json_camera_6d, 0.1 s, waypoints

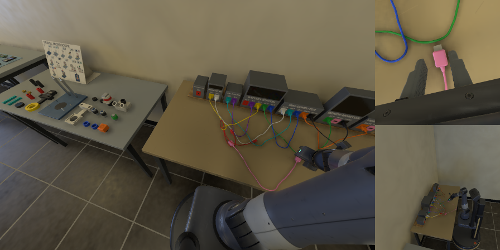R 531 148 573, 36 17 92, 76 51 -39, 34. Base. Camera 593, 0 -61 -79
{"arm": {"position": [0.531, 0.148, 0.573], "rotation": [0.535, -0.843, -0.057, 0.764, 0.512, -0.393], "gripper": 0.034}, "base": [0.000, 0.000, 0.000]}

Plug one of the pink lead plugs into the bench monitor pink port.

{"arm": {"position": [0.534, 0.160, 0.591], "rotation": [0.527, -0.840, -0.129, 0.744, 0.530, -0.407], "gripper": 0.034}, "base": [0.000, 0.001, 0.000]}
